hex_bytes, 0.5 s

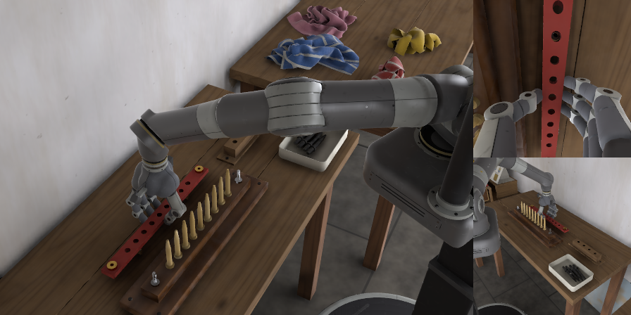R -191 1103 1036, -3 100 2, -88 -3 48, 33, tips 0 -28 175, 30 28 178, 0 27 178, -30 27 178. Base. Camera 1965, 1 66 75, 100 -1 0

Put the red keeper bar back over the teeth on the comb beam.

7F781551F800800800E17800800800800800800800800800800800800800800800
